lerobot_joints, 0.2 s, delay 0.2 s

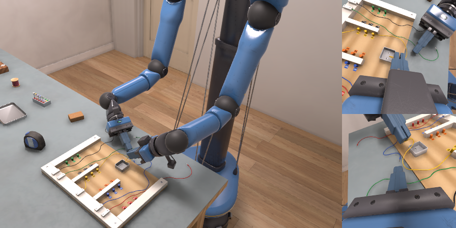R joints -5 11 79 61 -72 100, 557 14 18, 24 85 -46, 97 -26 2, 0. L joints 4 19 82 50 -89 -74, 599 84 59, 21 -75 -63, -96 -26 0, 2. Torso joints 639. Camera 1115 710 821, -61 -54 -58, -69 72 6
{"right_j1.pos": -5.3, "right_j2.pos": 11.4, "right_j3.pos": 79.3, "right_j4.pos": 60.5, "right_j5.pos": -72.0, "right_j6.pos": 99.5, "right_grip.pos": 0, "left_j1.pos": 4.2, "left_j2.pos": 19.4, "left_j3.pos": 82.0, "left_j4.pos": 49.6, "left_j5.pos": -88.6, "left_j6.pos": -74.4, "left_grip.pos": 2, "t1.pos": 638.9}

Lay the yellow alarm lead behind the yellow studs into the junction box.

{"right_j1.pos": -5.4, "right_j2.pos": 11.5, "right_j3.pos": 79.1, "right_j4.pos": 60.1, "right_j5.pos": -71.9, "right_j6.pos": 99.6, "right_grip.pos": 0, "left_j1.pos": 2.4, "left_j2.pos": 23.0, "left_j3.pos": 76.3, "left_j4.pos": 49.0, "left_j5.pos": -84.7, "left_j6.pos": -73.9, "left_grip.pos": 0, "t1.pos": 638.7}
